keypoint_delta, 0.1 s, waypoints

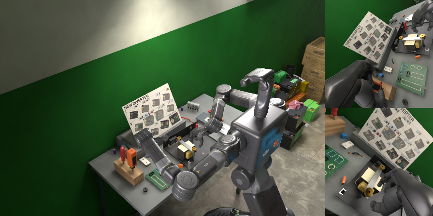R 196 1226 1366, 0 100 0, -71 0 71, 25, tips 15 19 124, 15 75 125, 6 44 74, -10 40 66, -21 39 60. L -82 1102 1162, 0 100 0, 6 0 -100, 20, tips 17 -22 107, 17 -72 108, 6 -43 74, -10 -40 66, -21 -39 59. Base. Camera 1375, 0 57 82, 100 1 0

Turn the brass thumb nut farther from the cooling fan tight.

R497500497497500505504499499t500502500i500497500m500500499r500500500l500500500 L500500500500500496500500505t500500500i500499501m500499500r500500499l500500500 B500500500
